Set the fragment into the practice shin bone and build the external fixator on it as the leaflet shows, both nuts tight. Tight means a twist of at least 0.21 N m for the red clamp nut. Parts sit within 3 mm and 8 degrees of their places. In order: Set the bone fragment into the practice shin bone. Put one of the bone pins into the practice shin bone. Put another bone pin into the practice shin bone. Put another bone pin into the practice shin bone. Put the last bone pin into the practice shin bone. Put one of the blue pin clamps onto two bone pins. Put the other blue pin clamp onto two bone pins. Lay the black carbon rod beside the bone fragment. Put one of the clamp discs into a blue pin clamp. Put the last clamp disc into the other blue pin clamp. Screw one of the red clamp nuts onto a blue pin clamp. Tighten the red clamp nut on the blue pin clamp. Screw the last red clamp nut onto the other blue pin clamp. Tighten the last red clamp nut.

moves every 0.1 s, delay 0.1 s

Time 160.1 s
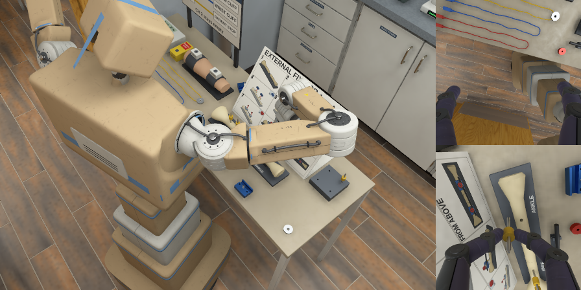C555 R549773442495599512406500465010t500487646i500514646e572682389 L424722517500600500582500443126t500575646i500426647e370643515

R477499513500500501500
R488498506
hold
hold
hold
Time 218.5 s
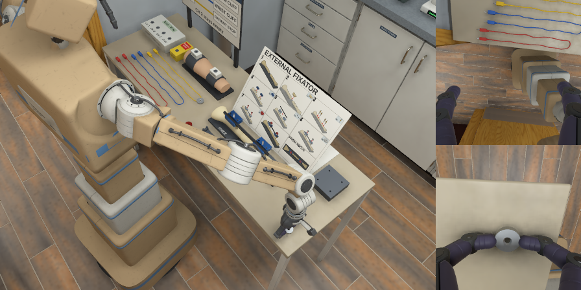C555 R561804376500600500421500438026t500478629i500520630e514701378 L393722552500600500573500431126t500575646i500426647e339643558

R495484512
R492480525t500506498i500492497
R488476536
R485472543
R484469547
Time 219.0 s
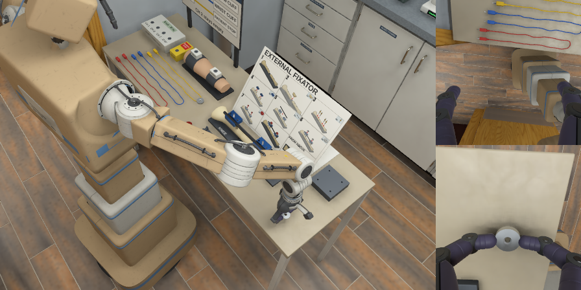C555 R557794388500600500421500438025t500478630i500520630e513695373 L393722552500600500573500431126t500575646i500426647e339643558

R485469547
R485470548
R484469548
R484470547e509487521
R484470549e510482529
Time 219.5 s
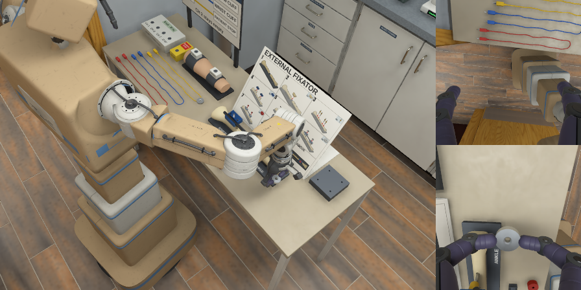C555 R549777416501600500421501438025t500478630i500520630e516689378 L393722552500600500573500431126t500575646i500426647e339643558

R484474550e510479532
R484480550e509480536
R484486549e508485540
R485493546e506490540
R488497536
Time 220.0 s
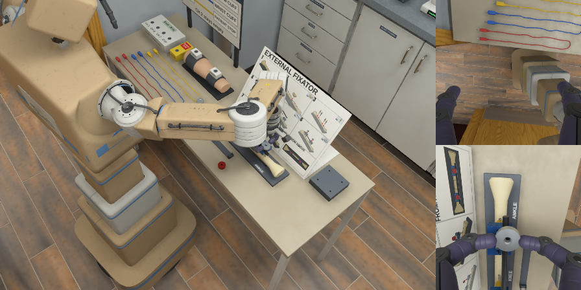C555 R542768439500600500421500438025t500478630i500520630e519681393 L393721552500600500573500431126t500575646i500426647e339643557

R491498523
R495498511
hold
hold
hold
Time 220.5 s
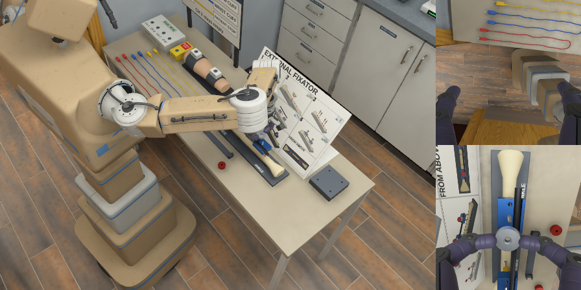C555 R539768448500600500421500438025t500478630i500520630e520679402 L393722552500600500573500431126t500575646i500426647e339643557

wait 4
R499498499
hold
hold
hold
R501502496501501498500
R502504492502501497500
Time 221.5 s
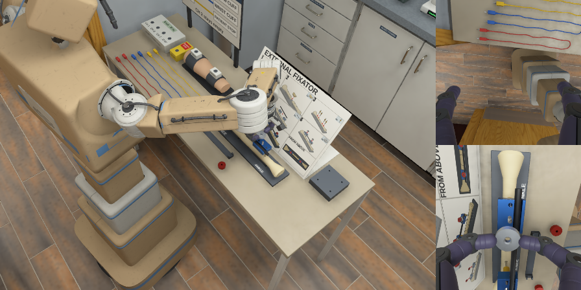C555 R539768448500600500421500438025t500478630i500520630e520679402 L393722552500600500573500431126t500575646i500426647e339643558

R502506492502500498500
R501507493
R500506496
R499504499
R499503500
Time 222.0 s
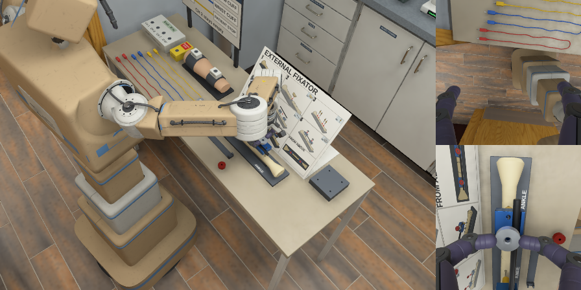C555 R541773445502600502421503439025t500478630i500520630e520682398 L393722552500600500573500431126t500575646i500426647e339643558

R499502500
R498503500
R498505500
R499505500
R501504500
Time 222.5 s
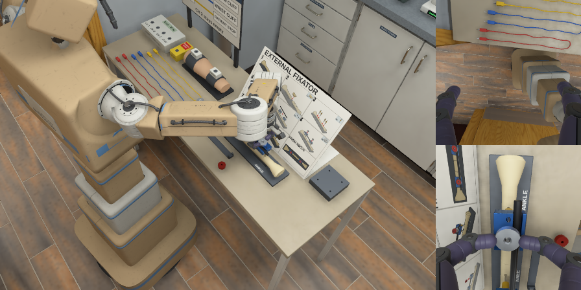C555 R541775445502600502421503439025t500478630i500520630e520683398 L393722552500600500573500431126t500575646i500426647e339643558

R500503500
R499502500
hold
hold
hold
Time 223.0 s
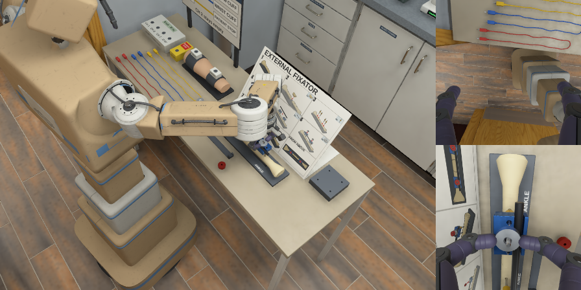C555 R541777445502600502421503439025t500478630i500520630e520684399 L393722552500600500573500431126t500575646i500426647e339643558

Rt500503499i500496499
Rt500500499i500499500
Rt500498500i500502500
Rt500496501i500504500
Rt500496500i500504500
hold
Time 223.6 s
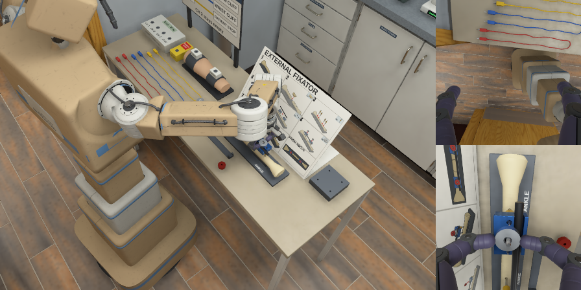C555 R541777445502600502421503439031t500475630i500523630e520684399 L393722552500600500573500431126t500575646i500426647e339643558

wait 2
Ri500501500
hold
R499498499i500501500
R499497499
R498494500
R498489500i500501500
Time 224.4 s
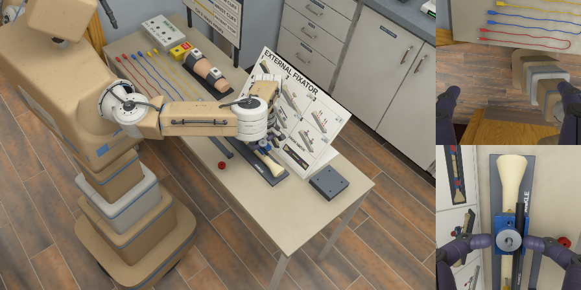C555 R541777445503600502421503439036t500473630i500525630e520684399 L393722552500600500573500431126t500575646i500426647e339643558

R499485499t500498500i500503500
R499483499
R498485500i500503500
hold
R499497500
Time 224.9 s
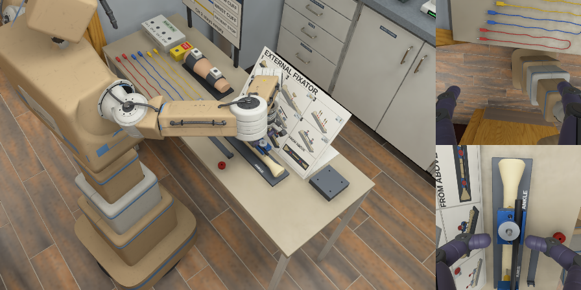C555 R541770445503600502421504439041t500471630i500528630e520681397 L393722552500600500573500431126t500575646i500426647e339643558

hold
hold
B502504502
B506513509
B510522517
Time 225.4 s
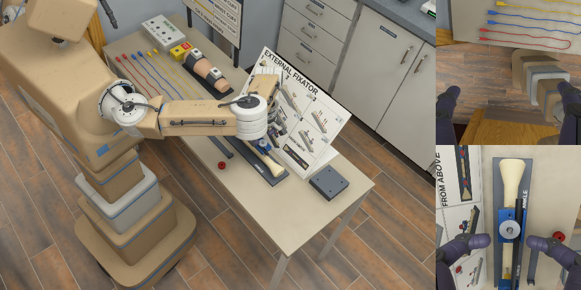C555 R541770446502600502421503438041t500471630i500529630e520681399 L393721552500600500573500432126t500575646i500426647e338643558

B511523518
B507513510
hold
hold
hold
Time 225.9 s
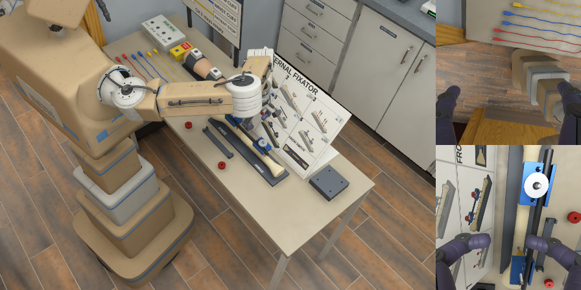C555 R538770461503600502424503435042t500471630i500529630e519681412 L384722562500600500576500435126t500575646i500426647e331643564

hold
hold
R494498505 L497500502
R490498507
R485498513
